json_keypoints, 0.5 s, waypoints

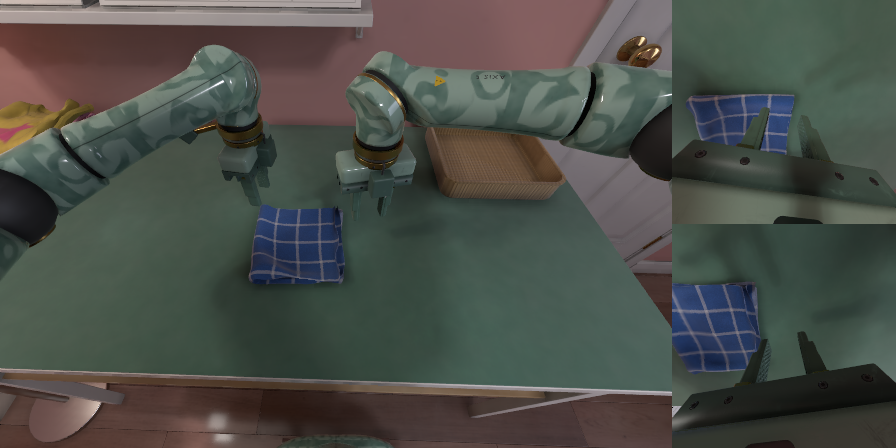R 508 -59 82, -1 -1 -100, 20 -98 0, 38. L 568 150 72, 0 1 -100, 99 -17 0, 41. Base. Head 0 52. Camera 179 0 458, 62 0 -78, 0 -100 0
{"right": {"points": [508.7, -58.4, 202.2, 501.9, -30.5, 82.1, 513.4, -87.6, 82.3]}, "left": {"points": [567.7, 148.7, 192.4, 597.7, 144.4, 72.4, 537.8, 154.7, 72.4]}, "base": [0.0, 0.0, 0.000], "head": [-0.001, 0.901]}

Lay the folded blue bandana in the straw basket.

{"right": {"points": [531.8, -43.9, 196.7, 541.8, -17.5, 76.6, 519.4, -70.3, 76.8]}, "left": {"points": [568.7, 151.2, 188.3, 597.8, 150.3, 67.9, 537.1, 154.4, 68.6]}}
